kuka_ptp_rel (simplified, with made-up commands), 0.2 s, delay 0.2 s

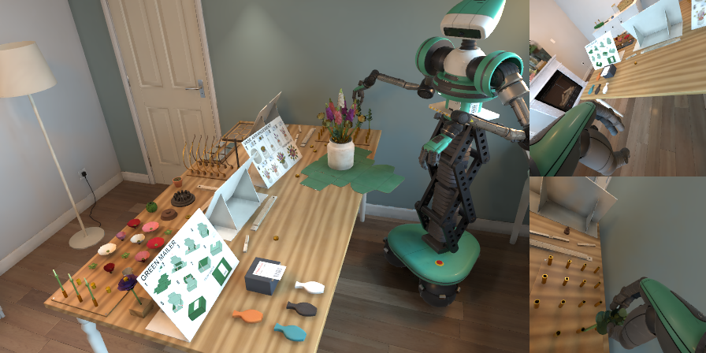R joints -29 23 62 102 22 -70 25, 146 -706 231, 0 0 -100, 31 -95 0, 19, tips 15 28 124, 24 62 126, 6 63 125, -10 41 57, -22 42 51. L joints -5 48 6 126 39 -79 23, 418 319 325, 0 0 -100, -100 0 0, 28, tips 15 -25 124, 24 -68 126, 6 -69 125, -10 -40 66, -21 -39 60. Torso joints 449. Base. Camera 1466 1471 1152, -24 -83 -50, -94 32 -9

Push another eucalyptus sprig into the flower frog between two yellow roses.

R: PTP_REL {A1 -0.50, A2 -0.81, A3 -5.59, A4 7.47, A5 -6.67, A6 -7.00, A7 5.75}
R: GRIP(4.2)
R: SET_index({index_x -0.6, index_y -2.0, index_z -1.0})
L: PTP_REL {A1 0.12, A2 0.04, A3 -0.01, A4 0.05, A5 0.05, A6 -0.13, A7 0.04}
